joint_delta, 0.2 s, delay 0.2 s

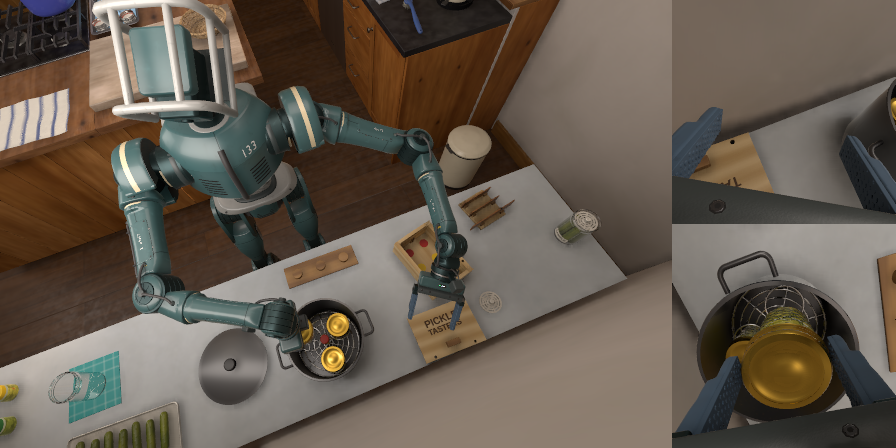R joints 81 6 -76 68 -104 99 155, 522 3 270, 0 -1 -100, -100 9 0, 72. L joints 53 61 -58 77 -74 39 -41, 620 351 240, 65 -48 -59, -58 -81 1, 100. Torso joints 485. Base. Camera 670 124 1130, -42 9 -90, 35 93 -7

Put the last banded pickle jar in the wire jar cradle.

R439501464485461433489488 L500501500501500499501500 B500500500
